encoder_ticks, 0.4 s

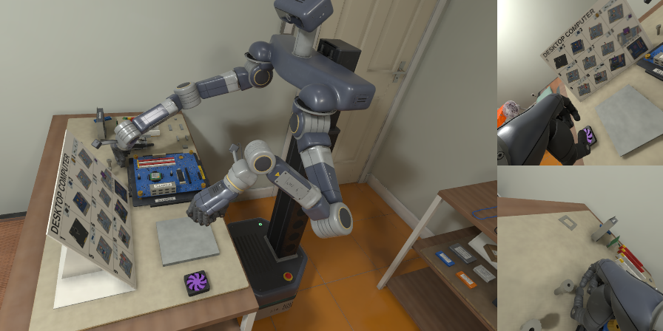R joints 5 69 -81 36 35 -90 111, 642 -192 6, 0 0 -100, 25 -97 0, 6, tips 17 31 106, 18 62 107, 6 43 71, -10 40 63, -21 40 57. L joints 82 55 -62 116 55 -91 13, 433 351 182, 0 0 -100, -100 1 0, 10, tips 18 -29 107, 17 -64 108, 6 -44 74, -10 -40 66, -22 -39 59. Torso joints 541. Base. Camera 617 903 797, -37 -73 -58, -92 36 14
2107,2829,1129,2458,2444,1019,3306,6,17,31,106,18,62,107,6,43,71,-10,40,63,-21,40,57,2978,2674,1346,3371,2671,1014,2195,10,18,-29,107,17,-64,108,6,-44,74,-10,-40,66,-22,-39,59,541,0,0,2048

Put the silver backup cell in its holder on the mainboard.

2136,2862,1126,2523,2462,965,3305,0,18,34,104,18,57,106,6,43,67,-10,40,59,-21,41,54,2979,2672,1345,3372,2670,1014,2194,10,18,-29,107,17,-64,108,6,-44,74,-10,-40,66,-21,-39,59,542,0,0,2048
